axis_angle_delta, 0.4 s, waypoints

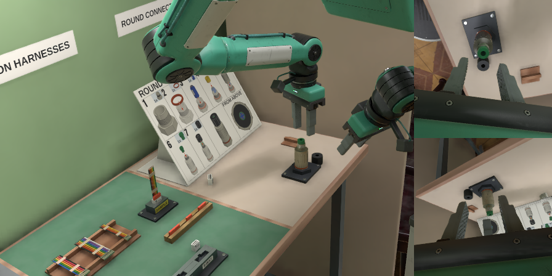R 210 -57 955, 56 0 -83, 0 100 0, 45. L 383 -68 933, -1 -1 -100, 100 -5 -1, 43. Base. Camera -498 709 1528, 78 -43 -46, -52 -85 -9

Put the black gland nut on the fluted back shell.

right position: 0.0 -0.1 0.0
left position: 0.6 -4.8 -2.2; rotation: 0.02 0.02 1.00 8.4
base: 0.0 0.0 0.0
